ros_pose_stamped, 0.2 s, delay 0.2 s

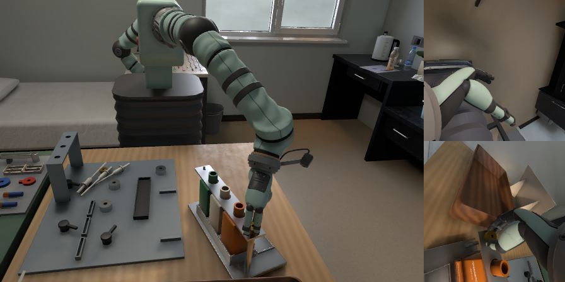R 152 -844 1028, 0 1 -100, -57 -82 -1, 16, tips 9 24 103, 20 51 104, 5 55 105. L 146 239 812, 82 -57 -10, -7 -27 96, 81, tips 13 10 103, 18 -89 104, 3 -90 105. Base. Camera -29 -1282 1469, 16 86 -47, 99 -16 4
right_pose: {position: {x: 0.1517, y: -0.8440, z: 1.0283}, orientation: {x: -0.954, y: 0.298, z: 0.001, w: 0.004}}
right_gripper: {position: 0.0159}
right_thumb: {thumb_x: 0.0086, thumb_y: 0.0244, thumb_z: 0.1034}
right_index: {index_x: 0.0200, index_y: 0.0506, index_z: 0.1040}
right_middle: {middle_x: 0.0052, middle_y: 0.0553, middle_z: 0.1048}
left_pose: {position: {x: 0.1464, y: 0.2393, z: 0.8116}, orientation: {x: 0.696, y: 0.255, z: 0.386, w: 0.549}}
left_gripper: {position: 0.0806}
left_thumb: {thumb_x: 0.0127, thumb_y: 0.0103, thumb_z: 0.1033}
left_index: {index_x: 0.0178, index_y: -0.0890, index_z: 0.1043}
left_middle: {middle_x: 0.0035, middle_y: -0.0895, middle_z: 0.1052}
base: {forward: 0.0000, left: 0.0000, turn_left: 0.000}

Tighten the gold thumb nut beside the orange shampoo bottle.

right_pose: {position: {x: 0.1500, y: -0.8431, z: 1.0283}, orientation: {x: -0.919, y: 0.395, z: 0.000, w: 0.004}}
right_gripper: {position: 0.0008}
right_thumb: {thumb_x: 0.0176, thumb_y: 0.0474, thumb_z: 0.0944}
right_index: {index_x: 0.0182, index_y: 0.0428, index_z: 0.1010}
right_middle: {middle_x: 0.0043, middle_y: 0.0401, middle_z: 0.0978}
left_pose: {position: {x: 0.1459, y: 0.2396, z: 0.8116}, orientation: {x: 0.695, y: 0.255, z: 0.387, w: 0.550}}
base: {forward: -0.0001, left: 0.0001, turn_left: 0.000}
